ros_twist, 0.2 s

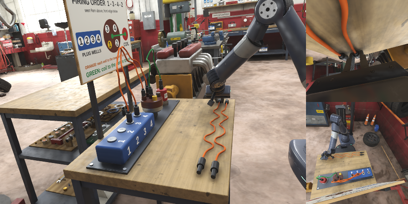R 380 -414 816, -13 -70 -71, 98 -18 0, 18. Camera 488 740 1221, 20 -93 -32, -98 -17 -10

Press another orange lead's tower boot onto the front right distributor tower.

twist: {linear: {x: 0.000, y: 0.002, z: 0.023}, angular: {x: 0.00, y: 0.00, z: 0.00}}
gripper: {position: 0.000}
